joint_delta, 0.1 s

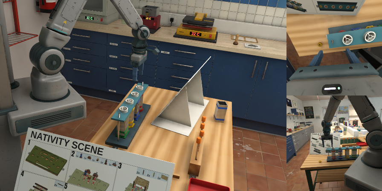R joints -4 24 -9 118 6 38 45, 497 -25 182, 0 0 -100, -81 -59 0, 76. Torso joints 575. Base. Camera -248 -1070 714, 54 71 -45, 82 -57 8

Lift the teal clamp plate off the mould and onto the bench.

R482478424548544482688500 B500500500
